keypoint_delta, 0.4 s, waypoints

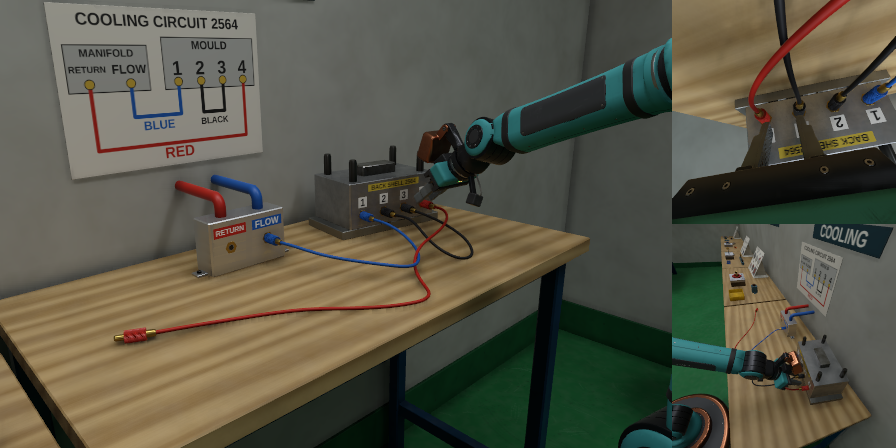R 204 300 1218, -46 64 61, -80 0 -60, 34. Camera 383, 0 29 96, 100 2 0

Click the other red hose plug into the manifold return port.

R410495395444499467470499442
